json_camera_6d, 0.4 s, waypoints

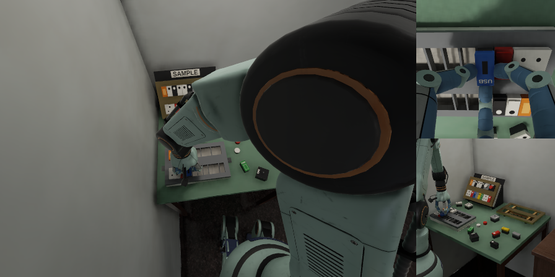R -79 112 634, 2 49 87, -92 -33 21, 20, tips 0 -19 146, 16 9 146, -14 8 146. Base. Camera 666, 0 -50 -87
{"arm": {"position": [-0.079, 0.112, 0.634], "rotation": [-0.391, 0.804, -0.449, -0.920, -0.332, 0.208], "gripper": 0.020, "thumb": [0.000, -0.019, 0.146], "index": [0.016, 0.009, 0.146], "middle": [-0.014, 0.008, 0.146]}, "base": [0.000, 0.000, 0.000]}

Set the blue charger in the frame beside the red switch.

{"arm": {"position": [-0.079, 0.112, 0.635], "rotation": [-0.392, 0.803, -0.449, -0.920, -0.331, 0.210], "gripper": 0.026, "thumb": [0.000, -0.023, 0.146], "index": [0.019, 0.011, 0.146], "middle": [-0.017, 0.010, 0.146]}, "base": [0.000, 0.000, 0.000]}
